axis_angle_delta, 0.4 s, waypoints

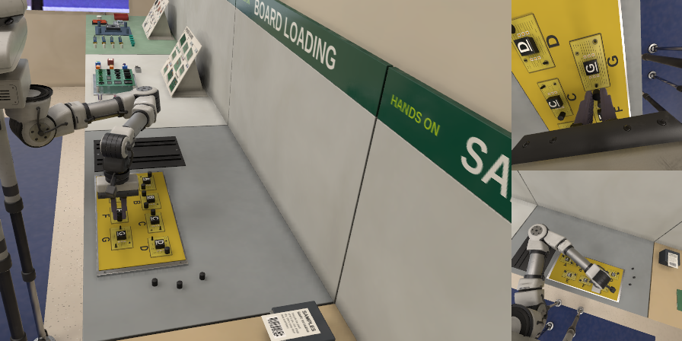R 465 -222 914, 0 0 -100, -100 0 0, 14. Base. Camera 439 -1419 1729, 30 82 -48, 95 -29 9

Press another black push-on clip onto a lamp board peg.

position: 0.1 -0.1 -0.9; gripper: 0.0
base: 0.0 0.0 0.0
